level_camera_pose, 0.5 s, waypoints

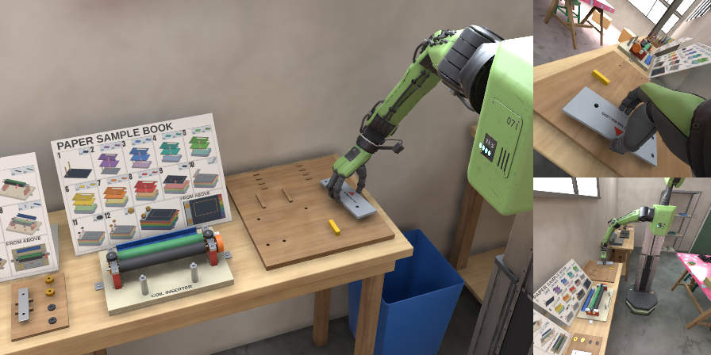R 217 1007 1327, 0 100 0, -90 0 -43, 58, tips 14 11 124, 24 84 125, 7 84 125, -10 42 57. Base. Camera 1052, -1 58 81, 100 1 0
R554752582500600500410500457058t500500500i500500500m500500500r500500500 B500500500

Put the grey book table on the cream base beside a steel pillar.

R552745582502600491413497451043t502512499i500493500m500496500r499501499
